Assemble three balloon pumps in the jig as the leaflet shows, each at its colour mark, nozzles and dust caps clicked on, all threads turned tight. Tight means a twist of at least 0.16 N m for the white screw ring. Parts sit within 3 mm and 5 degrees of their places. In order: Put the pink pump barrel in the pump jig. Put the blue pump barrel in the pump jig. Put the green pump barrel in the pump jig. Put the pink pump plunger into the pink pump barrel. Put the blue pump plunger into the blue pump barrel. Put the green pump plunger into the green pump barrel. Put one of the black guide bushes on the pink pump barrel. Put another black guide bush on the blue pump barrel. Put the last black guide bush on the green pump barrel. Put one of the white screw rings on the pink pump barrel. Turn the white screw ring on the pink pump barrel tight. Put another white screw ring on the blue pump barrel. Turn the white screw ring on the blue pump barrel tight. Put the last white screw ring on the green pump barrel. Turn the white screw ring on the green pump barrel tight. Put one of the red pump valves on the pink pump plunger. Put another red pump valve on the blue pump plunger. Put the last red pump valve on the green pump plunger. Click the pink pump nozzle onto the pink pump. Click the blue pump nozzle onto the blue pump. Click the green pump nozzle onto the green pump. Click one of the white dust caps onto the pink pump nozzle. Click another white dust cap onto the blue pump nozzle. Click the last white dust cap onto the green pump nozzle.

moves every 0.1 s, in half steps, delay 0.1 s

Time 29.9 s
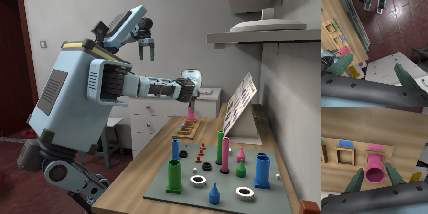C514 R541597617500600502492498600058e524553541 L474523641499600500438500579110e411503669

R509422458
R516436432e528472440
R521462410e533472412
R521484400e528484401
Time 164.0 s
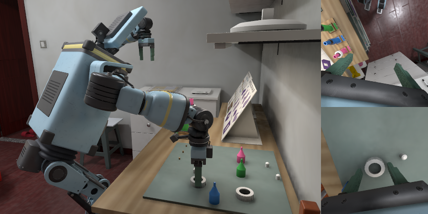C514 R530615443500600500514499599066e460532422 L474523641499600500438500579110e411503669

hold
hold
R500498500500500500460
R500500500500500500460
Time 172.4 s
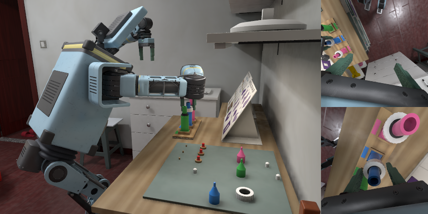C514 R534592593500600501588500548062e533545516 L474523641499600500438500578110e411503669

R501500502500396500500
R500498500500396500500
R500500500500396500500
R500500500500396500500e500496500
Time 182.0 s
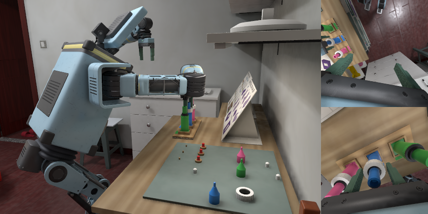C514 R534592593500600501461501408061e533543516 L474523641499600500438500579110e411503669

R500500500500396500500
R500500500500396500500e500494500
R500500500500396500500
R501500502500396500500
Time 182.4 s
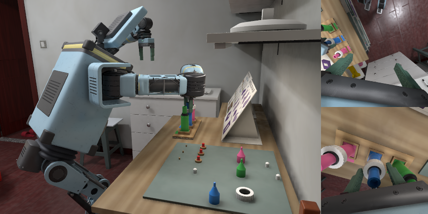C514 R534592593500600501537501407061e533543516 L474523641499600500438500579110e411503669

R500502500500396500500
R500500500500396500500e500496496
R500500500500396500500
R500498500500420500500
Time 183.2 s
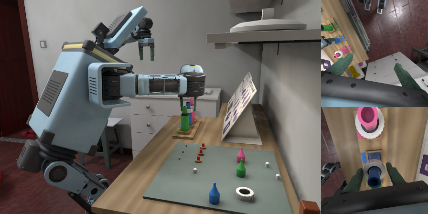C514 R534592593500600500599500487061e533542516 L474523641499600500438500578110e411503669

R500500500500500500460
R500500500500500500460
R500500500500500500490
R500500500500524500490
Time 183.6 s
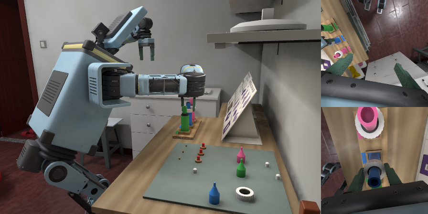C514 R534592593500600500599500487051e533542516 L474523641499600500438500578110e411503669

R500500500500566500490e500494496
R500500500500594500500
R500500500500602500500
R500500500500604500500
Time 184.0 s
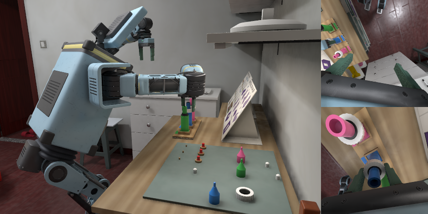C514 R534592593500600501580500440051e533542516 L474523641499600500438500578110e411504669

R500500500500604500500e500498500
R500500500500604500500
R500500500500606500500
R500500500500604500500
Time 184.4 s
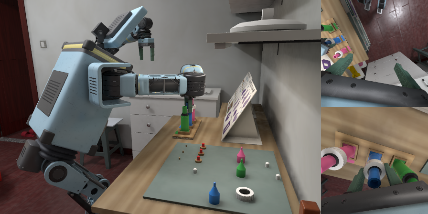C514 R534592593500600501514501401051e533542516 L474523641499600500438500579110e411503669

R500500500500604500500e500498500
R500500500500604500500
R500500500500604500500
R500500500500604500500
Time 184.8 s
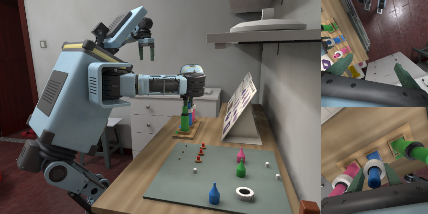C514 R534593593500600501441500420051e533543516 L474523641499600500438500579110e411503669

R500500500500604500500e501496502
R500500500500604500500
R500500500500604500500
R500500500500604500500
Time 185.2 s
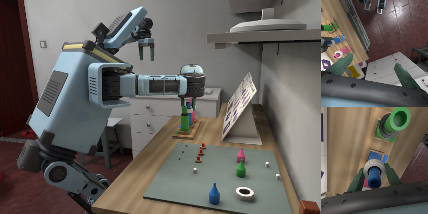C514 R534593593500600501401500485051e533543516 L474523641499600500438500578110e411504669

R500500500500604500500e500500500
R500500500500604500500
R500500500500604500500
R500500500500604500500e500500500
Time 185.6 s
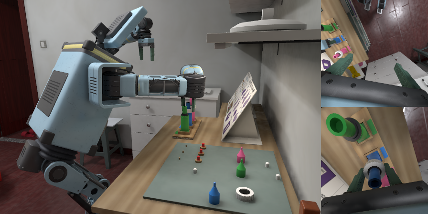C514 R534593593500600501419500559051e533544516 L474523641499600500438500578110e411503669

R500500500500604500500
R500500500500604500500
R500500500500606500500
R500500500500606500500e500500500
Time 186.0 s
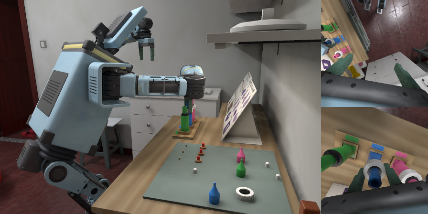C514 R534593593500600501484499599051e533545516 L474523641499600500438500579110e411503669

R500500500500604500500
R500500500500604500500
R500500500500604500500e500502500
R500500500500604500500
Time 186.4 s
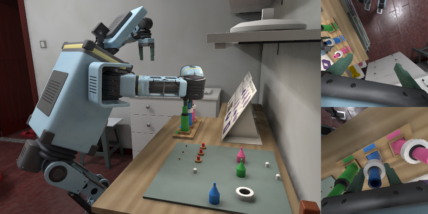C514 R534593593500600501559500581051e533546516 L474523641499600500438500578110e411503669

R500500500500604500500
R500500500500582500500
R500500500500540500500e500496496
hold
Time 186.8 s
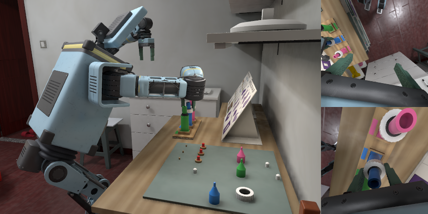C514 R534593593500600501596500529051e533547516 L474523641499600500438500578110e411503669

hold
R500500500500500500511
hold
hold
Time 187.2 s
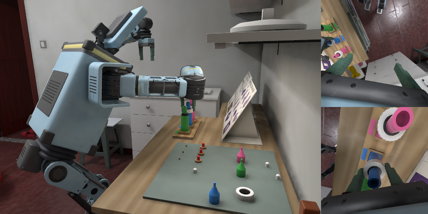C514 R534593593500600501596500528061e533546516 L474523641499600500438500578110e411503669

hold
R500498500500492500500
R500498500500456500500
R500500500500418500500
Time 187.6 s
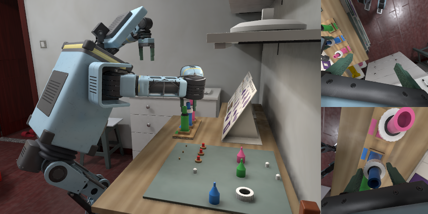C514 R534593593500600501594500534062e533546516 L474523641499600500438500578110e411503669

R500502500500400500500
R500500500500396500500e501492502
R500500500500396500500
R502500499500396500500
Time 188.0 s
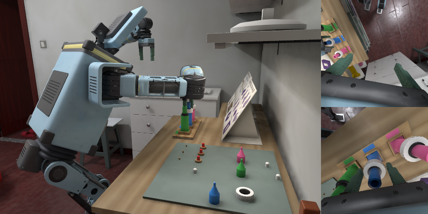C514 R534593593500600501547499588062e533545516 L474523641499600500438500578110e411503669

R500500500500396500500
R500500500500396500500e501492502
R500500500500396500500
R500500500500396500500
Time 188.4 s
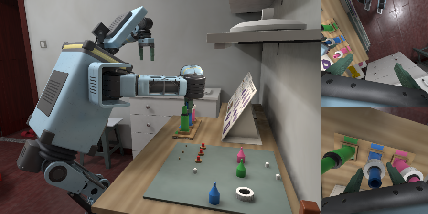C514 R534593593500600501470499596062e533545516 L474523641499600500438500578110e411504669

R500500500500396500500
R500500500500396500500e500494500
R500500500500396500500
R500500500500396500500
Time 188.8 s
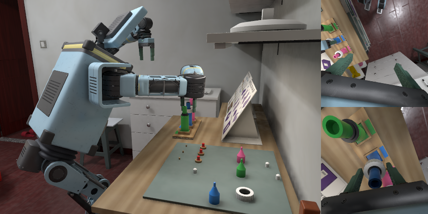C514 R534593593500600501412499547062e533544516 L474523641499600500438500579110e411503669

R500500500500396500500
R500500500500396500500e501492502
R500500500499396498500
R500500500499396498500
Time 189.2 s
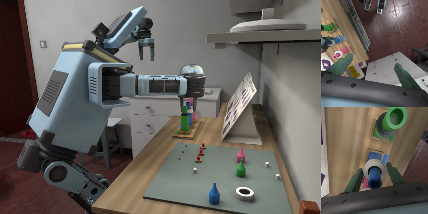C514 R534593593500600501404500471062e533544516 L474524641499600500438500578110e411503669

R500500500500396500500
R500500500500396500500
R500500500500396500500e500494496
R500500500500396500500
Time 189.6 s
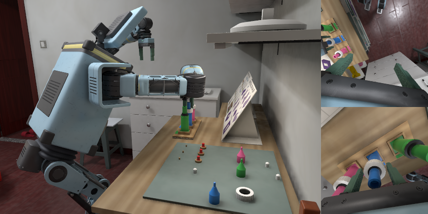C514 R534593593500600501452501412062e533544516 L474523641499600500438500578110e411503669

R500498500500396500500
R500500500500396500500
R500500500500396500500e500494500
R500500500500396500500
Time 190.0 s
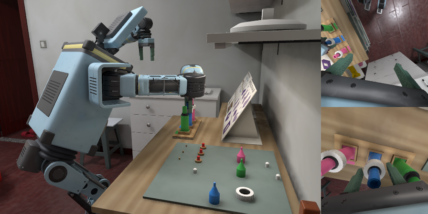C514 R534593593500600501528501404062e533543516 L474523641499600500438500578110e411503669

R500500500500396500500
R500502500500396500500
R500500500500396500500e501492502
R500500500500404500500
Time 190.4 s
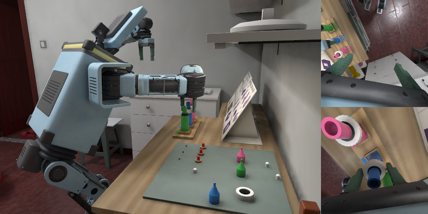C514 R534593593500600501587500452062e533543516 L474523641499600500438500579110e411503669

R500500500500440500500
R500500500500478500500
hold
R500500500500500500460
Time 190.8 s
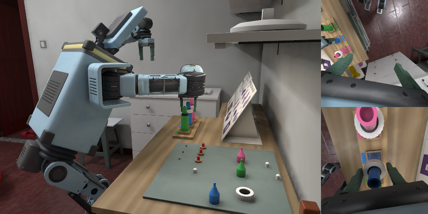C514 R534593593500600500599500487062e533542516 L474523641499600500438500578110e411504669

R500500500500500500460
R500500500500500500460
R500500500500500500490
R500500500500508500490
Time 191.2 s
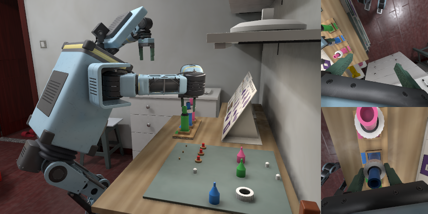C514 R534593593500600500599500487051e533542516 L474523641499600500438500578110e411504669

R500500500500544500490
R500500500500582500500
R500500500500600500500e500498500
R500500500500602500500
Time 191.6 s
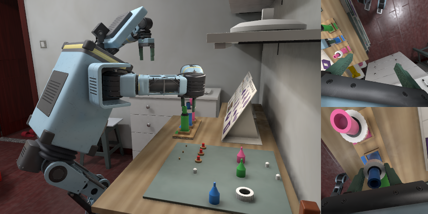C514 R534593593500600500585500448051e533543516 L474523641499600500438500579110e411504669

R500500500500604500500
R500500500500604500500
R500500500500604500500e500500500
R500500500500604500500
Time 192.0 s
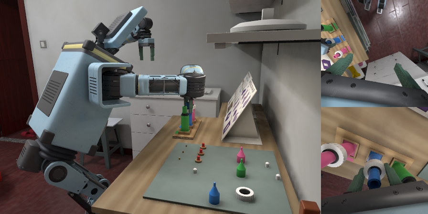C514 R534593593500600500525500403051e533543516 L474523641499600500438500579110e411503669

R500500500500604500500
R500500500500604500500e500498500
R500500500500602500500
R500500500500602500500
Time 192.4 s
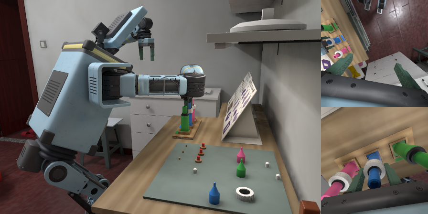C514 R534593593500600501449500414051e533543516 L474523641499600500438500579110e411503669

R500500500500604500500
R500500500500604500500e501496502
R500500500500604500500
R500500500500604500500
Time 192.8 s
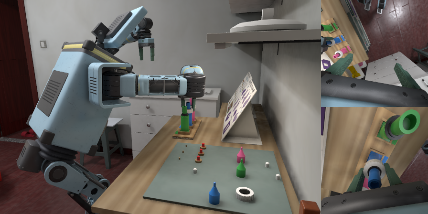C514 R534593593500600501403500474051e533544516 L474524641499600500438500578110e411503669

R500500500500604500500
R500500500500604500500
R500500500500604500500e500498500
R500500500500604500500
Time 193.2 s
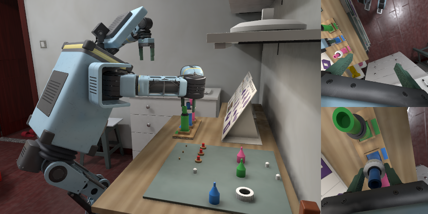C514 R534593593500600501413499549051e533545515 L474523641499600500438500578110e411504669

R500500500500604500500
R500500500500604500500
R500500500500604500500e500500500
R500500500500604500500
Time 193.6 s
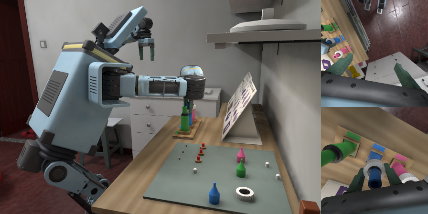C514 R534593593500600501473499596051e533545516 L474523641499600500438500579110e411503669

R500500500500604500500
R500500500500602500500e500500500
R500500500500602500500
R500500500500600500500
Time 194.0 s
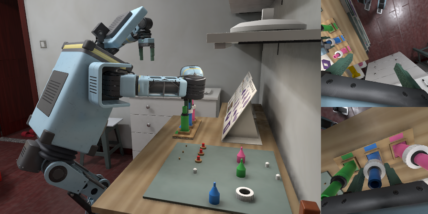C514 R534594593500600501548499588051e533546516 L474523641499600500438500578110e411503669

R500500500500580500500
R500500500501558502500e500498500
R500500500501548502500
R500500500500544500500
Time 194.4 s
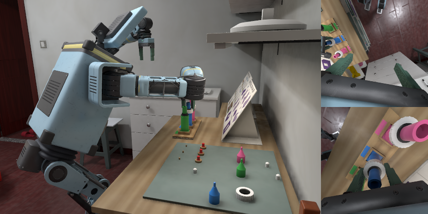C514 R534594593500600501587500550051e533546516 L474523641499600500438500579110e411503669

R500500500500532500500
R500500500500520500500
R500500500500512500500
R500500500500510500500
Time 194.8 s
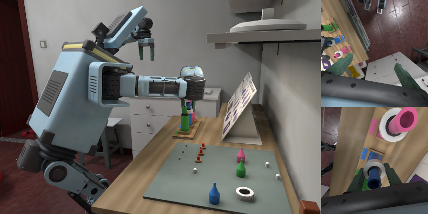C514 R534594593500600501595500531051e533546516 L474523641499600500438500578110e411503669

R500500500500512500500
R498500501500512500500
R500500500500496500500
hold
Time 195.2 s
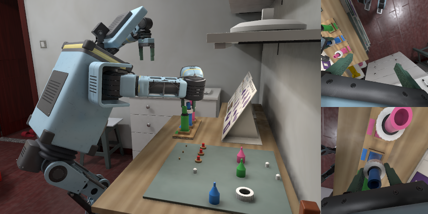C514 R534594593500600501597500525051e533547516 L474523641499600500438500578110e411503669

hold
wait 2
R500500500500500500515
hold
hold
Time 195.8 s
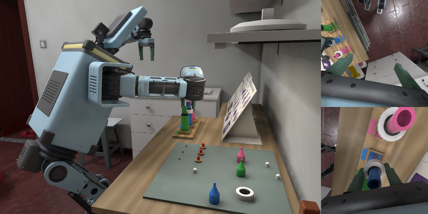C514 R534594593500600501596500528056e533547516 L474523641499600500438500578110e411503669

hold
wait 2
R501470497
R501442491500498500500
R505426468500494500500
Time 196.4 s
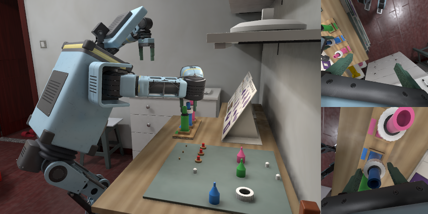C514 R534591593500600501596500528066e533546516 L474523641499600500438500578110e411503669

R508428443500490500500
R513448418500486500500
R515474400500484500500e498486406
R517494395498482501500e492494400
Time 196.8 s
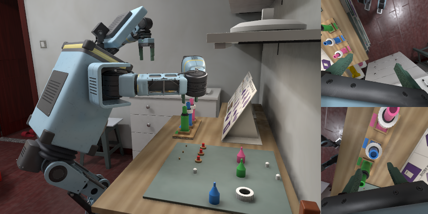C514 R536577582500600501594499535066e534540506 L474523641499600500438500579110e411503669

R515504394498480501500e485500399
R515510394499480503500
R517512393501482502500
R517514393500482500500
